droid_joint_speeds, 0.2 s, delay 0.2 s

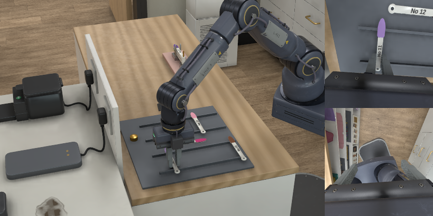R joints -30 -13 4 114 -16 90 53, 251 -168 281, 0 0 -100, -31 -95 0, 110. L joints 65 32 -20 72 9 58 -117, 166 716 28, 0 -1 -100, -55 -84 0, 12. Torso joints 495. Base. Camera -666 1672 1000, 57 -63 -53, -75 -66 -2

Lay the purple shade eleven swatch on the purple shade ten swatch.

[0.00, 0.00, 0.00, 0.00, 0.00, 0.00, 0.00, 0.00, -0.08, -0.17, -0.03, 0.02, -0.06, 0.14, 0.06, 0.92, 0.000, 0.000, 0.000, 0.00]
